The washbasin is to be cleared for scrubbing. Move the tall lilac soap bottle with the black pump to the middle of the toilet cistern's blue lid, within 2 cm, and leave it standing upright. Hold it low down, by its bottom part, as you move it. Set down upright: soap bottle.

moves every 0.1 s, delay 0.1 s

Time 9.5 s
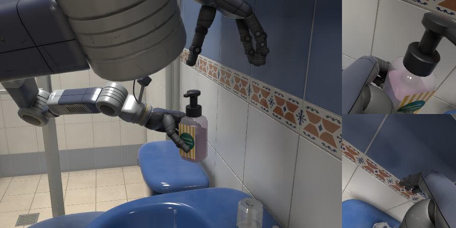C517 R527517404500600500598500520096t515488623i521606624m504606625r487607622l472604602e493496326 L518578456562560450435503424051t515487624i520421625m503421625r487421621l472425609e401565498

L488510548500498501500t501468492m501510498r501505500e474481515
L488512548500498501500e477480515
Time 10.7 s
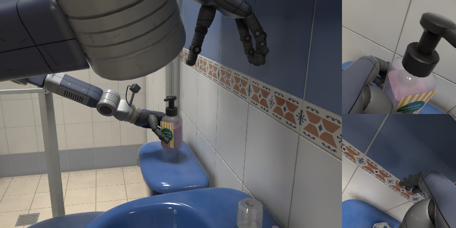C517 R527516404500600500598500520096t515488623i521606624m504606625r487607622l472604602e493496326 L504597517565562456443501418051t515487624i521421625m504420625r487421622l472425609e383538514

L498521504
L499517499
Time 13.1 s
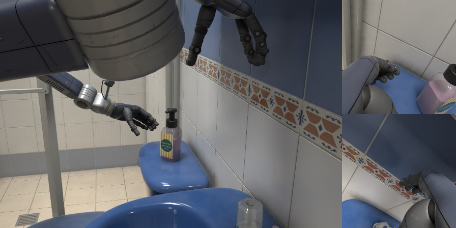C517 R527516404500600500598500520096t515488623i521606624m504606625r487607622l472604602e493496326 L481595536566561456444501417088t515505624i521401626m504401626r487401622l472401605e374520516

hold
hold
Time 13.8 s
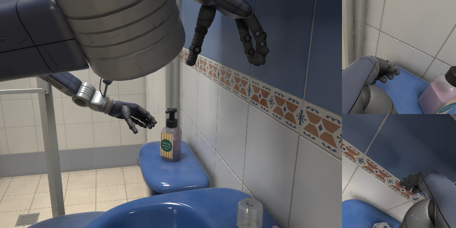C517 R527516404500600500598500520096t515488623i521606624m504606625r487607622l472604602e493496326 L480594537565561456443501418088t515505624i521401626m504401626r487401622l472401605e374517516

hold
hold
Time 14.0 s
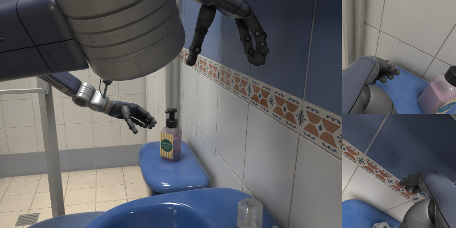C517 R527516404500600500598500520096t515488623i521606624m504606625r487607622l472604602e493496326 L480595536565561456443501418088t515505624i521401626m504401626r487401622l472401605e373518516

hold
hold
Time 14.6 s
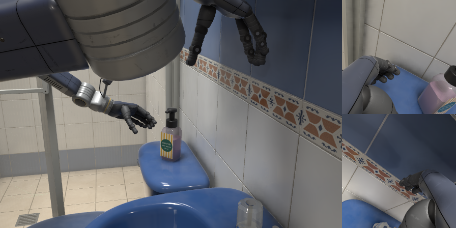C517 R527516404500600500598500520096t515488623i521606624m504606625r487607622l472604602e493496326 L480595536565561456443501418088t515505624i521401626m504401626r487401622l472401605e373518516

hold
hold
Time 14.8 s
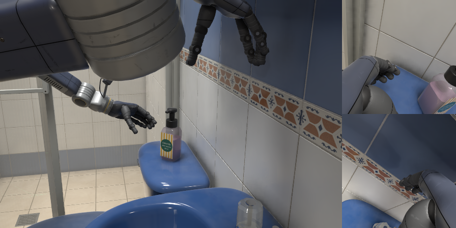C517 R527516404500600500598500520096t515488623i521606624m504606625r487607622l472604602e493496326 L480595536565561456443501418088t515505624i521401626m504401626r487401622l472401605e373518516

done
